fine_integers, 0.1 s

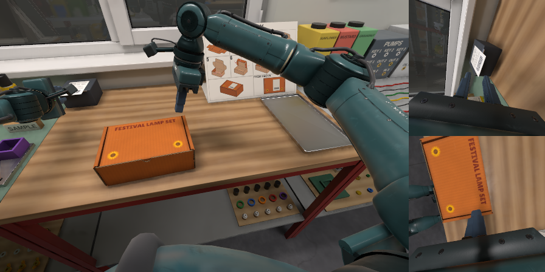R 522 -76 938, 1 25 -97, 100 -3 0, 0. L 757 290 913, 94 5 -33, -33 -1 -94, 27. Base. Camera 109 -24 1207, 70 -21 -68, -29 -96 0
52158,-7636,93841,-21256,-20538,-2714,0,75685,29027,91328,-14782,14161,-9966,2738,0,0,0

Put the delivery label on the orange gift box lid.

52153,-7683,93846,-21254,-20536,-2717,0,75671,28972,91370,-14771,14163,-9968,2738,386,1084,-147
